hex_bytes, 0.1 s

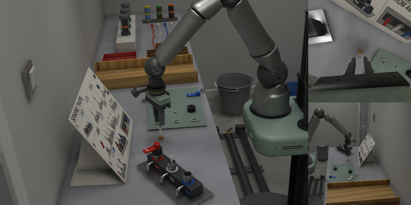R -44 825 1427, 0 100 0, -51 1 86, 24. Base. Camera 1710, -4 46 89, 100 8 0

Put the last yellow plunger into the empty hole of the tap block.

7FD808809800800800C8A800800800
